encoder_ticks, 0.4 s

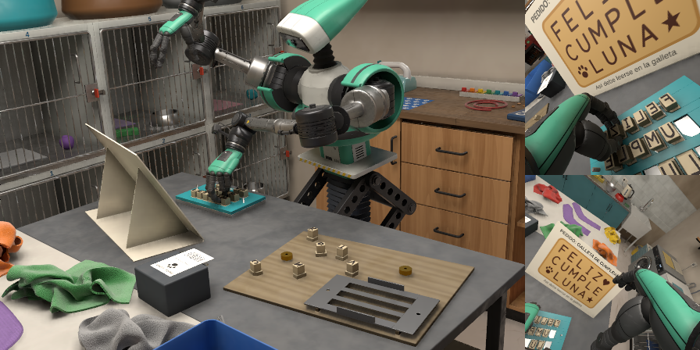R joints 128 39 -69 94 -95 107 -126, 479 -131 424, 0 0 -100, 100 0 0, 96, tips 15 -12 123, 21 106 124, 4 106 125, -13 107 122, -28 104 102. L joints 98 22 -99 116 49 -96 112, 449 -8 43, 3 -1 -100, -96 -28 -3, 16, tips 15 -32 124, 23 -62 125, 6 -63 125, -10 -43 56, -22 -42 51. Torso joints 224. Base. Camera 1272 1498 667, -52 -80 -32, -83 56 -6
3500,2487,1267,3118,965,3263,609,96,15,-12,123,21,106,124,4,106,125,-13,107,122,-28,104,102,3160,2301,922,3372,2604,960,3322,16,15,-32,124,23,-62,125,6,-63,125,-10,-43,56,-22,-42,51,224,0,0,2048

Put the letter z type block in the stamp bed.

3500,2487,1267,3118,965,3263,609,96,15,-12,123,21,106,124,4,106,125,-13,107,122,-28,104,102,3159,2301,922,3372,2603,961,3321,21,15,-28,124,23,-65,126,6,-65,126,-10,-43,56,-22,-42,50,224,0,0,2048
